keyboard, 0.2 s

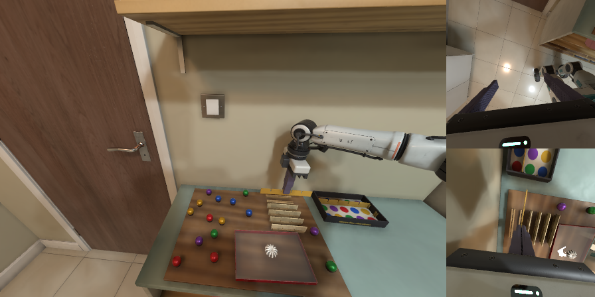R 253 443 434, 0 100 1, -9 1 -100, 1. L -445 334 -47, 0 100 0, 93 0 36, 128. Base. Head -21 30. Camera 530, 0 50 87, 100 0 0

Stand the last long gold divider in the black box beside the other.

R> d41 r6 s8 e1 x1
